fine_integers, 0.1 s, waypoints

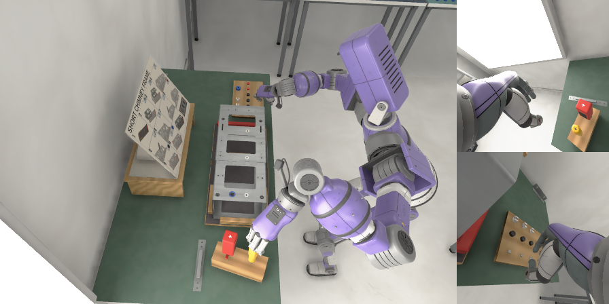R 437 -426 64, -11 -35 -93, 91 -41 5, 9, tips 17 30 106, 18 63 108, 7 44 75, -10 40 66. L 498 443 392, 0 0 -100, -71 -70 0, 40, tips 15 -19 124, 21 -75 125, 4 -74 126, -13 -75 121. Base. Camera 594 815 1211, 1 -62 -78, -100 -4 3
43708,-42611,6399,24171,15515,-4183,913,1743,2951,10611,1803,6340,10780,650,4388,7460,-973,4047,6601,49793,44296,39211,-28984,12087,11,3998,1503,-1949,12442,2090,-7465,12546,367,-7430,12570,-1283,-7519,12140,0,0,0

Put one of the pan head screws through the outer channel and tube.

44299,-42385,5599,23978,15455,-4096,737,1736,3052,10584,1808,6030,10664,550,4388,7460,-973,3947,6601,49780,44224,39156,-28994,12090,-29,4002,1531,-2028,12449,2109,-7472,12544,363,-7492,12573,-1286,-7510,12142,0,48,-1
